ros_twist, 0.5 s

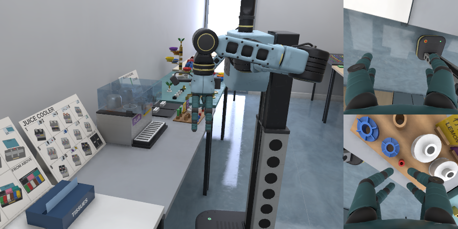R 191 -565 73, 0 1 -100, 48 -88 0, 27, tips 19 -22 131, 19 21 131, -19 21 131, -19 -21 131. L 235 527 378, 0 0 -100, 0 -100 0, 112, tips 19 66 131, 19 -66 131, -19 -66 131, -19 66 131. Base. Camera 259 1354 677, 7 -94 -33, -100 -8 2

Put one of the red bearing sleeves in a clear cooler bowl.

right_twist: {linear: {x: 0.009, y: 0.000, z: -0.074}, angular: {x: -0.02, y: 0.01, z: 0.00}}
right_gripper: {position: 0.027}
right_thumb: {thumb_x: 0.000, thumb_y: 0.000, thumb_z: 0.000}
right_index: {index_x: 0.000, index_y: 0.000, index_z: 0.000}
right_middle: {middle_x: 0.000, middle_y: 0.000, middle_z: 0.000}
right_ring: {ring_x: 0.000, ring_y: 0.000, ring_z: 0.000}
left_twist: {linear: {x: 0.001, y: 0.000, z: 0.000}, angular: {x: 0.00, y: 0.00, z: 0.00}}
left_gripper: {position: 0.112}
left_thumb: {thumb_x: 0.000, thumb_y: 0.000, thumb_z: 0.000}
left_index: {index_x: 0.000, index_y: 0.000, index_z: 0.000}
left_middle: {middle_x: 0.000, middle_y: 0.000, middle_z: 0.000}
left_ring: {ring_x: 0.000, ring_y: 0.000, ring_z: 0.000}
cmd_vel: {linear: {x: 0.000, y: 0.000}, angular: {z: 0.000}}
